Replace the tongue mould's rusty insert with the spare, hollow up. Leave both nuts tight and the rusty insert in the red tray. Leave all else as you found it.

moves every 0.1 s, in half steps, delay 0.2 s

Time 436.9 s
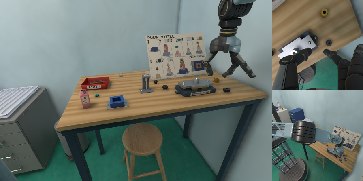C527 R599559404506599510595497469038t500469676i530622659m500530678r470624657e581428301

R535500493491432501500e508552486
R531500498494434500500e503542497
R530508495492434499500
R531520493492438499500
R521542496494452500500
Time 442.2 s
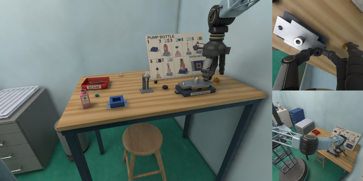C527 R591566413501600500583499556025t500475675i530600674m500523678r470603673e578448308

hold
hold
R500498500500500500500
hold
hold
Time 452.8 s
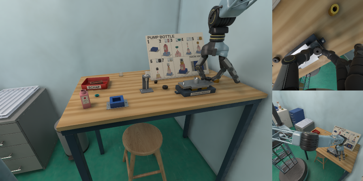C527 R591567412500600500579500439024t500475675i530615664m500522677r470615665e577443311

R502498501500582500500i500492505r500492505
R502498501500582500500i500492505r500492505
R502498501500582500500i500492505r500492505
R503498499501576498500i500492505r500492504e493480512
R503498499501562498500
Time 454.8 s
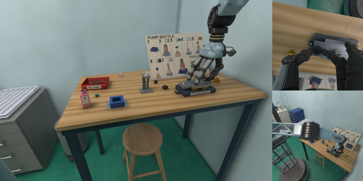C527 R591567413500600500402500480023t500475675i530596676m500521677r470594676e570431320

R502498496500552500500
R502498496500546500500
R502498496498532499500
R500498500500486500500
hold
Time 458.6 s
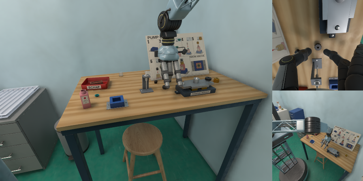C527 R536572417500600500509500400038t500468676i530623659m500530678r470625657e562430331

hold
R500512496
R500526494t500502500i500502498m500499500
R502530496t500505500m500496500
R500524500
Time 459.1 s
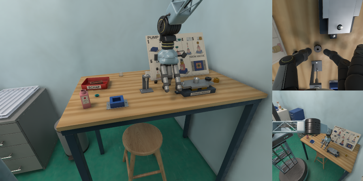C527 R536576417500600500509500400038t500468676i530623659m500530678r470625657e562433331

R498512499t500505500m500496500
Rt500505500m500496500
Rt500505500m500496500
Rt500501500m500499500
Rt500503499i500502498m500494498r500498502
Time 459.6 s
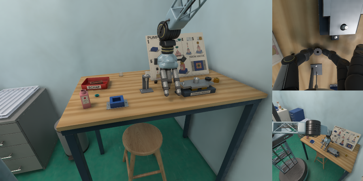C527 R536579417500600500509500400027t500474676i530622660m500525678r470625657e562435332

Rt500506497i500498502m500488496r500493506
R500498500t500509497i500494505m500485495
R500482500i500491507r500493506
R500462500500498500500t500509497i500491506r500492506
R501434498500494500500i500494504r500492506
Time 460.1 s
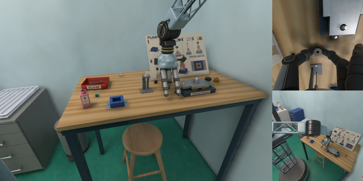C527 R536578417500600500509500400025t500475675i530616665m500523677r470618662e562434331

R502414496500490500500i500498501r500492506
R508414497500474500500i500501499r500492505
R511430494500456500500
R515456491497440501500e525498467
R520476489497428501500r500495503
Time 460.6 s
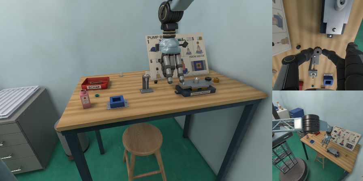C527 R537558416501600501529500404025t500475675i530603673m500523678r470606671e565421325

R522492488500422500500r500494503
R522498490500420500500
R518500488500422500500
R520502489500424500500r500496501
R520500489500424500500
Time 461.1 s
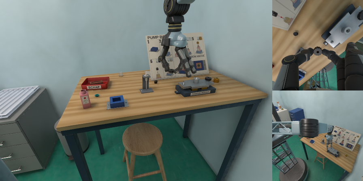C527 R543555413501600500585500448025t500475675i530602674m500523678r470599674e571425318

R520498489500424500500r500496502
R520500489500424500500
R520500489500424500500
R520500489498424499500
R520500489498424499500
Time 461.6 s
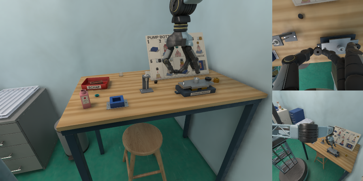C527 R549555410500600501598500518025t500475675i530602674m500523678r470595676e575428312

R520500489500424500500
R520498489500424500500
R520498489500424500500
R517500490500424500500
R517512490498436499500
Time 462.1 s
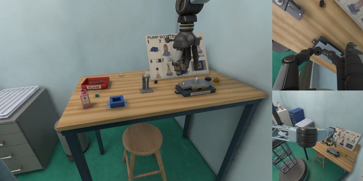C527 R554555407500600501561499579025t500475675i530602674m500523678r470595677e578431307

R515526491498450499500
R508536497500470500500
R503536499500488500500
R501524498500496500500
hold
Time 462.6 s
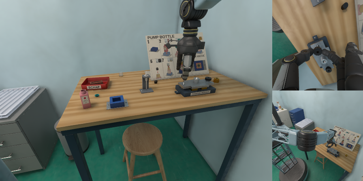C527 R557562406500600500526500597025t500475675i530602674m500523678r470595677e579437306

hold
R500506500
R501516498
R501518498
R500514500500504500500
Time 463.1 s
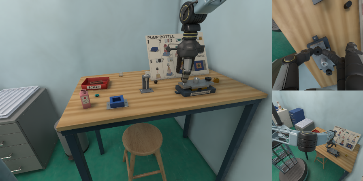C527 R557565405500600500525500597025t500475675i530602674m500523678r470595677e579438307

R500508500500528500500
R501502498500556500500
R501502498502568501500
R501502498500564500500
R501502498500540500500
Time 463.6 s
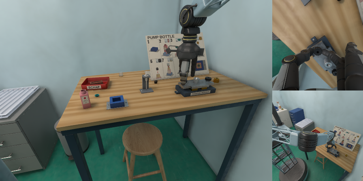C527 R557566406500600501556500583025t500475675i530602674m500523677r470595677e579439307

hold
hold
hold
R501502498500502500500t500504499i500503498m500493498
R501502498500504500500t500501500i500501500m500499500
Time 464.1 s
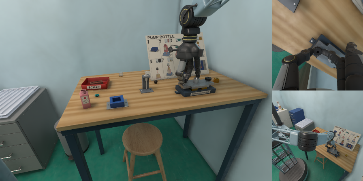C527 R557566406500600501570499572025t500475675i530602674m500523677r470595677e578438308

Rt500499500m500501500
R500502504t500499500
R496500524500490500500t500499500m500501500
R491498546500478500500t500498500r500502499
R499498560500474500500t500498499i500503498m500504500r500506497
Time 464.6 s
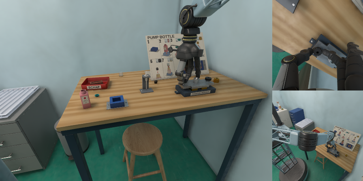C527 R557566406500600500570500571028t500473676i530603674m500525677r470594677e578438308

R516500559501476498500m500503500
R540498539501476498500r500504498
R553498514500476500500i500500501
R553498483500476500500
R539500458501478498500t500499500i500500501
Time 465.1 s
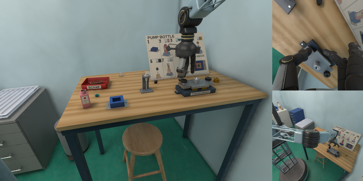C527 R562566419500600500550500586034t500471675i530606672m500528678r470600674e573444316

R512500444501486498500i500501499
R484500445t500497501
R459500468i500508495r500508495
R446500495e500496506
R442500524t500498501r500507496
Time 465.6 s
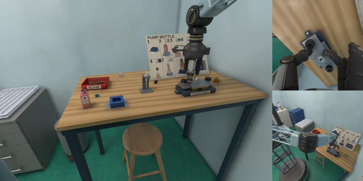C527 R563566407501600500541499591035t500470675i530607671m500528678r470601673e579441307

R455500546t500502500
R486498555t500505499
R517498553t500506499
R544498536t500507499
R559500514t500507499
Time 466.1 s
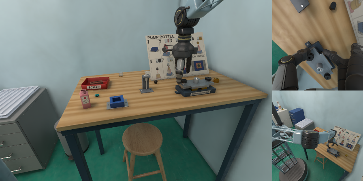C527 R555566417500600500541500591039t500465676i530612667m500528678r470608669e574443316

R560500482
R547500455
R515500443t500498500
R485500448t500497500i500505496m500501500r500507496
R459500470t500496501i500508493r500511492
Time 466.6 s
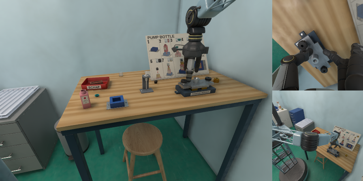C527 R567566413500600500541500591032t500473675i530612667m500528678r470608669e576444312

R443500496t500496501
R442498525t500496501i500505496
R455500546r500505496
R486500555t500504499r500507494
R517500553t500505499r500508494
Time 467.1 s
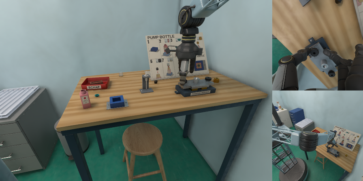C527 R555567412500600500541500591042t500463677i530621660m500529678r470615666e576441312

R542498535t500506498r500505496
R559498514t500507498
R562500481t500505499r500499500
R550500454r500499501
R518500442t500499501r500499501
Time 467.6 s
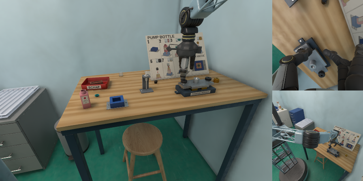C527 R564566418500600500542500591033t500472674i530621660m500529678r470621661e574445315

R485500448t500497501i500501499r500501499
R458500471t500497501i500502498r500502498
R445500496t500497501r500503497
R442500524t500497501r500503497
R453500545i500501499
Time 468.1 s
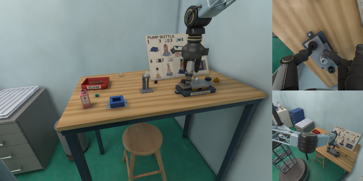C527 R561567407501600500541500591039t500466676i530622659m500529678r470619662e579441308

R485500557t500504499r500503498
R517500553t500505499r500502498
R542500535t500506498r500503497
R559500514r500504497
R562500481t500504499
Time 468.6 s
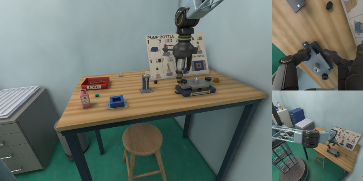C527 R558567419500600500541500591038t500467676i530623658m500529678r470619662e573445317

R548500453
R516500442t500498501
R483498447
R455498462t500497501i500501499r500501499
R440500477t500497501
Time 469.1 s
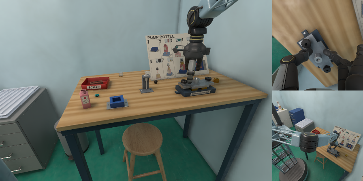C527 R566567409500600500541499591034t500471675i530623658m500529678r470623659e579442308

R454500491t500497501
hold
hold
hold
R487498527i500501500r500501499
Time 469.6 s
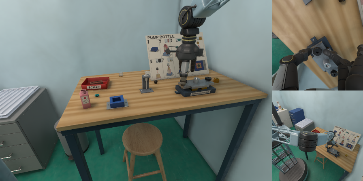C527 R557567406501600500541500591037t500468676i530624657m500529678r470624658e579440307

R479498554
R493500562
R518500555t500503499
R542498535t500505499
R558498511t500505498
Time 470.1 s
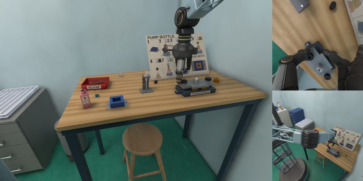C527 R556567417500600500541500591041t500465677i530625657m500529678r470625657e573443316

R562500481t500503499
R547500455
R515500443
R486500446t500498501
R459500468t500498501e511490479
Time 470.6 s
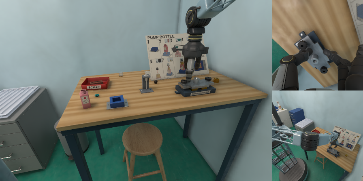C527 R567567412500600500541500591035t500471675i530625657m500529678r470625657e577443310

R444500494t500497501
R442500524t500498501
R453500545t500501500
R486500555t500504499
R517500553t500506499
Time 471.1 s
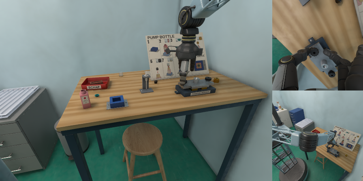C527 R555567412500600500541500591042t500463677i530625657m500529678r470625657e576442312

R542498535
R560498512t500506499
R563500479t500503499
R548500453
R518500436t500498500
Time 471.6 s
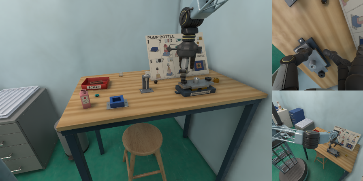C527 R565567418500600500541500591034t500472675i530625657m500529678r470625657e575445314

R487500434t500497500
R455500457
R438500487t500498501
R455500503
R484500502
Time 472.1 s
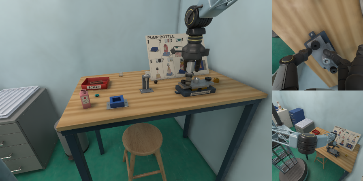C527 R559567405501600501541499591037t500469675i530625657m500529678r470625657e579441306

R501498498
hold
Rt500502500m500499501
R500500500500502500500t500506500m500496501
R500500500500504500500m500492500
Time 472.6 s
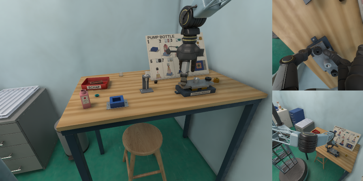C527 R557567406500600500541500591037t500468676i530625657m500529678r470625657e579440307

Rt500506500m500494500
R500500500500506500500t500506500m500494500
R500500500500536500500t500505499i500499501m500493498r500499501e496482505
R500500500502566501500t500513495i500496504m500480492r500494505
R500500500500580500500t500520491i500493506m500469485r500493506
